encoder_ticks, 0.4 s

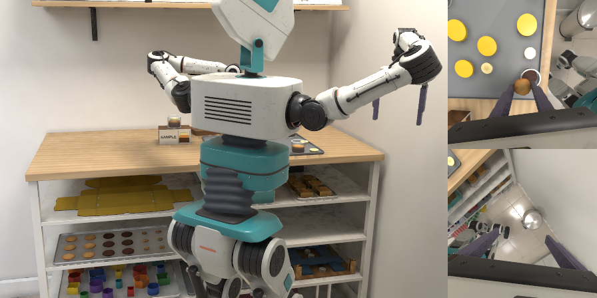R joints 2 119 19 108 125 -98 25, 340 -399 234, 0 0 -100, 0 -100 0, 128. L joints 123 59 -114 129 -74 84 31, 342 234 82, 0 0 -100, -56 -83 0, 47. Torso joints 316. Base. Camera -1274 -777 560, 81 53 -27, 55 -84 1
2066,3407,2262,3273,3465,931,2330,128,3443,2724,756,3516,1204,3004,2405,47,316,0,0,2048

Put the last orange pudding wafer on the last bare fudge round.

2065,3406,2261,3272,3464,931,2329,128,3431,2692,763,3518,1206,2987,2436,42,316,0,0,2048
